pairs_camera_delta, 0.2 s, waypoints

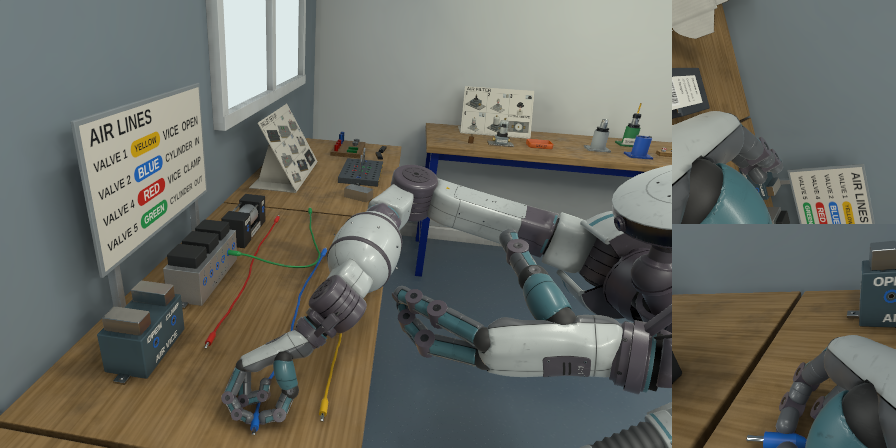R -139 346 809, -12 96 -24, -99 -10 9, 0, tips 24 44 133, 31 71 136, 9 55 79. L 142 55 533, -40 -54 74, 87 -48 12, 119, tips 21 14 152, 30 -130 154, 6 -130 154. Base. Camera 657, 5 -91 -41

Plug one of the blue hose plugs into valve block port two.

R: position x=+2 y=-17 z=-6 rotation rx=-0.6 ry=+1.9 rz=+0.2 thumb thumb_x=+2 thumb_y=+16 thumb_z=-8 index index_x=-1 index_y=-15 index_z=-10 middle middle_x=+0 middle_y=+2 middle_z=-1 | L: position x=+0 y=+0 z=+0 | base forward=+0 left=+0 turn_left=+0.0
